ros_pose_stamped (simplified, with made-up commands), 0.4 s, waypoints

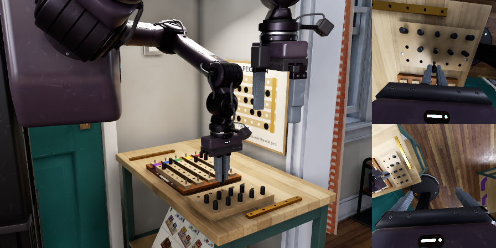R 400 -194 1130, 0 0 -100, 0 -100 0, 110. L 421 98 882, 1 0 -100, -97 -25 -1, 12. Base. Camera 69 -727 1252, 28 93 -24, 96 -29 -1
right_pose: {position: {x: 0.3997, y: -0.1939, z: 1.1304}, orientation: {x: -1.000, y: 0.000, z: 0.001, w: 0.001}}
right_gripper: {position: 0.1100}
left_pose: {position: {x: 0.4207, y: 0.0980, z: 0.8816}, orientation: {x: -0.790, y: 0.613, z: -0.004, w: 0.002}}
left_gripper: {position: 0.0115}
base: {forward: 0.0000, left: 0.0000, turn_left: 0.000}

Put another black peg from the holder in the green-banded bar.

right_pose: {position: {x: 0.3993, y: -0.1941, z: 1.1306}, orientation: {x: -1.000, y: 0.000, z: 0.000, w: 0.000}}
left_pose: {position: {x: 0.4118, y: 0.1509, z: 0.9048}, orientation: {x: -0.790, y: 0.613, z: -0.003, w: 0.002}}
left_gripper: {position: 0.0056}
